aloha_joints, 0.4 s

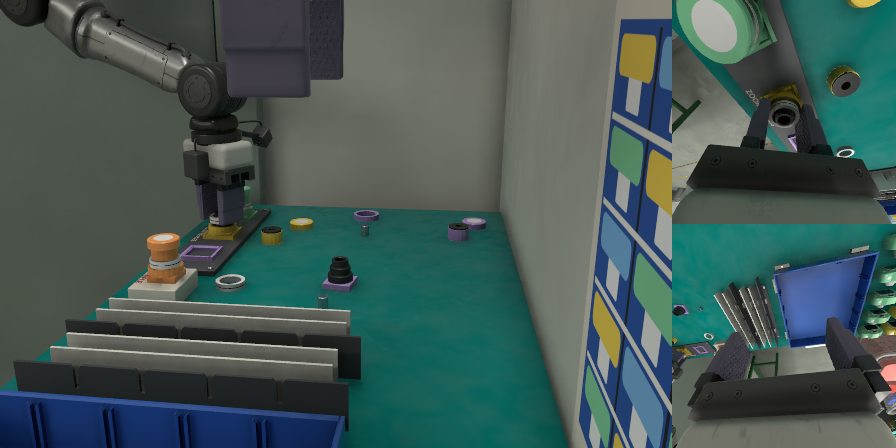R joints 28 46 -50 121 50 -98 57, 385 -229 280, 0 0 -100, 0 -100 0, 94. L joints -34 23 -10 108 14 -70 72, 156 301 43, 0 0 -100, 83 -56 0, 34. Torso joints 604. Base. Camera 467 -595 302, -15 95 -29, 99 16 -1
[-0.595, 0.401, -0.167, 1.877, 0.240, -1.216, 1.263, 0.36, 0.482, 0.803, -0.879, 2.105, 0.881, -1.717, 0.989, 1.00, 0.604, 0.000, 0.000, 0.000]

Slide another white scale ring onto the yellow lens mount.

[-0.590, 0.397, -0.169, 1.861, 0.239, -1.207, 1.260, 0.48, 0.482, 0.803, -0.879, 2.105, 0.881, -1.717, 0.989, 1.00, 0.604, 0.000, 0.000, 0.000]
